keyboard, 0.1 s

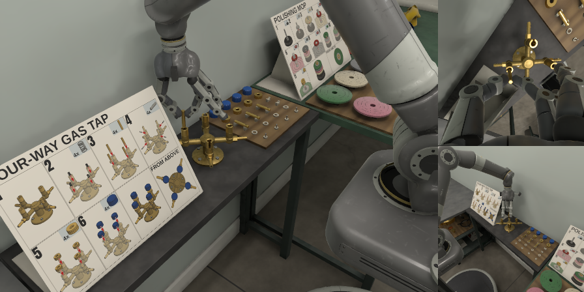R -97 564 889, 6 100 0, 100 -6 -1, 4, tips 0 -16 175, 30 95 177, 0 11 177, -30 105 172. Base. Camera 727, 0 61 79, 100 0 0

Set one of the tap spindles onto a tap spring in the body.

> f1 x4
